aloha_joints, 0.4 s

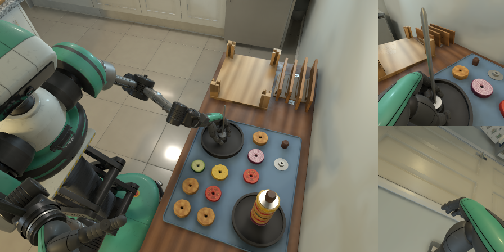R joints 51 -2 -1 139 -20 -87 100, 506 -249 460, 93 32 17, 34 -93 -11, 96, tips 15 -12 123, 21 106 124, 4 106 125, -13 107 122, -28 104 102. L joints 26 36 -23 122 0 -96 107, 546 261 43, 53 -20 -83, -35 -94 0, 16, tips 15 -26 124, 15 -70 126, 6 -43 74, -10 -41 66, -22 -39 60. Torso joints 231. Base. Camera 641 -253 855, -24 53 -82, 94 34 -6
[0.451, 0.634, -0.398, 2.121, -0.007, -1.673, 1.876, 0.17, 0.015, -0.026, 0.124, 0.015, -0.070, 0.126, 0.006, -0.043, 0.074, -0.010, -0.041, 0.066, -0.022, -0.039, 0.060, 0.892, -0.034, -0.026, 2.423, -0.354, -1.526, 1.744, 1.00, 0.015, -0.012, 0.123, 0.021, 0.106, 0.124, 0.004, 0.106, 0.125, -0.013, 0.107, 0.122, -0.028, 0.104, 0.102, 0.231, 0.000, 0.000, 0.000]

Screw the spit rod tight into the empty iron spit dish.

[0.339, 0.731, -0.293, 2.198, 0.063, -1.629, 1.882, 0.16, 0.015, -0.025, 0.124, 0.015, -0.068, 0.126, 0.006, -0.044, 0.074, -0.010, -0.041, 0.065, -0.021, -0.039, 0.060, 0.899, -0.035, -0.028, 2.423, -0.355, -1.530, 1.743, 1.00, 0.015, -0.012, 0.123, 0.021, 0.106, 0.124, 0.004, 0.106, 0.125, -0.013, 0.107, 0.122, -0.028, 0.104, 0.102, 0.230, 0.000, 0.000, 0.000]
